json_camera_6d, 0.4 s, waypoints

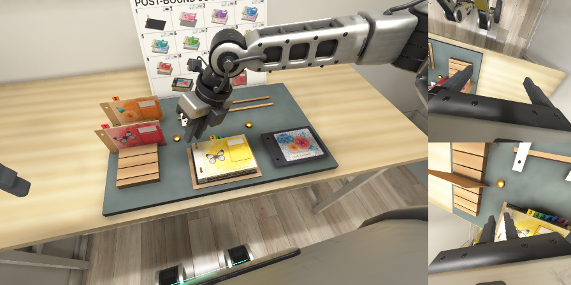R -51 -18 463, -36 62 70, 70 -32 64, 20. L -324 73 252, 0 58 81, -96 21 -15, 110. Base. Head -15 54. Camera 1247, 0 -58 -81
{"right": {"position": [-0.051, -0.018, 0.463], "rotation": [-0.619, -0.716, 0.322, 0.700, -0.317, 0.640], "gripper": 0.020}, "left": {"position": [-0.324, 0.073, 0.252], "rotation": [0.263, 0.784, -0.563, -0.965, 0.213, -0.154], "gripper": 0.110}, "base": [0.000, 0.000, 0.000], "head": [-0.268, 0.947]}

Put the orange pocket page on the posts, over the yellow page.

{"right": {"position": [-0.076, -0.074, 0.490], "rotation": [-0.709, -0.669, -0.224, 0.198, -0.494, 0.847], "gripper": 0.020}, "left": {"position": [-0.324, 0.073, 0.252], "rotation": [0.263, 0.784, -0.563, -0.965, 0.213, -0.154], "gripper": 0.110}, "base": [0.000, 0.000, 0.000], "head": [-0.265, 0.947]}
